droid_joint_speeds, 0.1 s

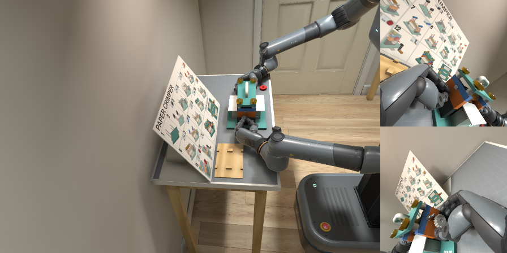R joints 0 45 -18 83 137 -41 -3, 515 -210 856, 5 100 -7, 97 -7 -25, 42, tips 17 17 124, 26 76 125, 6 76 125, -13 40 66. L joints 4 15 -21 86 101 -35 -5, 524 -19 856, -6 -99 -14, -100 6 1, 0, tips 15 -40 120, 24 -53 126, 6 -52 125, -13 -42 58. Torso joints 728. Base. Camera 565 773 1609, 17 -70 -69, -99 -10 -14

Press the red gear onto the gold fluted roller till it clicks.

[-0.03, 0.17, 0.10, -0.06, -0.05, -0.16, 0.01, 0.56, 0.000, 0.000, 0.000, 0.000, 0.000, 0.000, 0.000, 0.000, 0.000, 0.000, 0.000, 0.000, 0.00, 0.00, 0.00, 0.00, 0.00, 0.00, 0.00, 1.00, 0.016, -0.107, -0.065, -0.005, 0.058, -0.036, 0.000, 0.052, -0.041, 0.000, 0.000, 0.000, 0.001, 0.000, 0.000, 0.00]
